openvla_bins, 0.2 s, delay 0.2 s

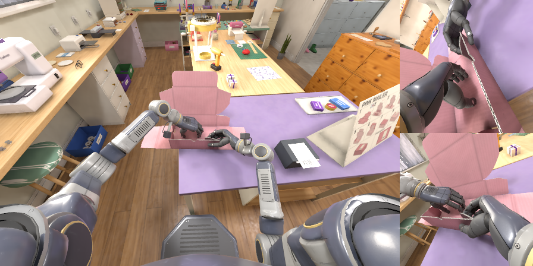R 50 39 638, -88 28 38, 2 -78 63, 23, tips 16 28 124, 21 66 125, 4 65 125, -12 64 122, -28 65 109. L -45 15 703, 0 51 86, -100 5 -3, 60, tips 15 -9 125, 21 -84 125, 4 -84 125, -13 -85 122, -28 -87 109. Base. Head -2 51. Camera 1376, 0 -63 -78

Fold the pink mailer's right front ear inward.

133 126 129 128 128 128 134 128 122 128 129 132 128 128 132 127 128 131 128 128 131 128 128 128 128 128 128 128 163 128 128 128 128 128 128 128 128 128 128 128 128 128 128 128 128 128 128 128 128
